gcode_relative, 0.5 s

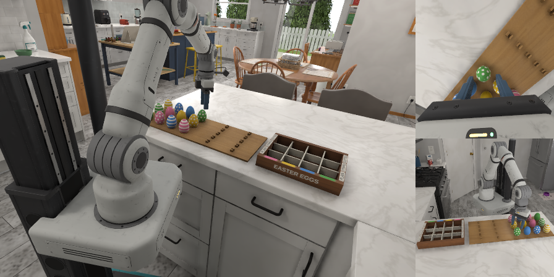R 173 563 94, 1 -1 -100, 38 -92 1, 50. Base. Camera 322 -434 475, -11 87 -48, 99 15 6

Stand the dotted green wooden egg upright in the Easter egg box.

G91 G1 X-3.8 Y1.9 Z-3.8 A0.0 B0.0 C-0.4 S50.3
